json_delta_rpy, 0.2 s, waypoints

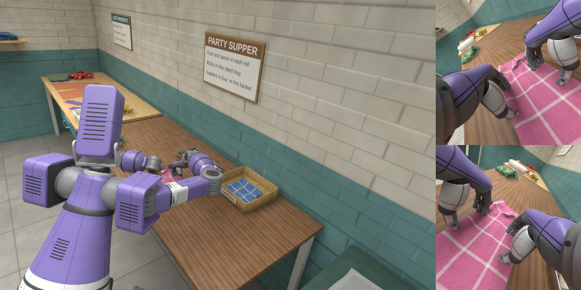R 610 -89 30, -6 10 -99, 64 77 4, 55, tips 15 11 124, 21 82 125, 4 82 125, -12 82 122. L 538 -12 31, 9 -7 -99, -81 -59 -3, 56, tips 15 -11 124, 21 -82 125, 4 -82 125, -12 -83 122. Base. Camera -584 -596 937, 86 20 -46, 26 -96 7

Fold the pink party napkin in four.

{"right": {"position": {"x": 2.0, "y": -1.6, "z": -11.8}, "thumb": {"thumb_x": 0.1, "thumb_y": 0.0, "thumb_z": 0.0}, "index": {"index_x": 0.0, "index_y": 0.2, "index_z": 0.0}, "middle": {"middle_x": 0.0, "middle_y": 0.1, "middle_z": 0.0}, "ring": {"ring_x": 0.0, "ring_y": 0.2, "ring_z": 0.0}}, "left": {"position": {"x": 1.8, "y": -1.0, "z": -12.9}, "thumb": {"thumb_x": 0.0, "thumb_y": 0.2, "thumb_z": 0.0}, "index": {"index_x": 0.0, "index_y": 0.0, "index_z": -0.1}, "middle": {"middle_x": 0.0, "middle_y": -0.1, "middle_z": 0.0}, "ring": {"ring_x": 0.0, "ring_y": -0.2, "ring_z": 0.0}}, "base": {"forward": 0.1, "left": -0.4, "turn_left": 0.0}}
